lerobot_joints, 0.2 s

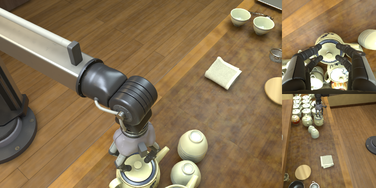R joints -53 308 308 0 -90 -57, 716 872 135, 0 0 -100, -34 94 0, 37, tips 18 -26 147, 18 26 147, -18 26 147, -18 -26 147. Torso joints 912. Camera 1017 854 791, -61 6 -79, 9 100 1
{"j1.pos": -52.6, "j2.pos": 308.1, "j3.pos": 308.1, "j4.pos": -0.1, "j5.pos": -89.7, "j6.pos": -57.1, "grip.pos": 29, "thumb_x.pos": 18.4, "thumb_y.pos": -26.2, "thumb_z.pos": 146.7, "index_x.pos": 18.4, "index_y.pos": 26.4, "index_z.pos": 147.0, "middle_x.pos": -18.4, "middle_y.pos": 25.8, "middle_z.pos": 146.9, "ring_x.pos": -18.4, "ring_y.pos": -25.7, "ring_z.pos": 146.8, "t1.pos": 911.6}

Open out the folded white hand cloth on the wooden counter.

{"j1.pos": -52.6, "j2.pos": 308.2, "j3.pos": 308.3, "j4.pos": -0.1, "j5.pos": -89.7, "j6.pos": -57.1, "grip.pos": 29, "thumb_x.pos": 18.4, "thumb_y.pos": -26.1, "thumb_z.pos": 146.7, "index_x.pos": 18.4, "index_y.pos": 26.2, "index_z.pos": 147.0, "middle_x.pos": -18.4, "middle_y.pos": 26.2, "middle_z.pos": 147.0, "ring_x.pos": -18.4, "ring_y.pos": -26.1, "ring_z.pos": 146.9, "t1.pos": 922.6}
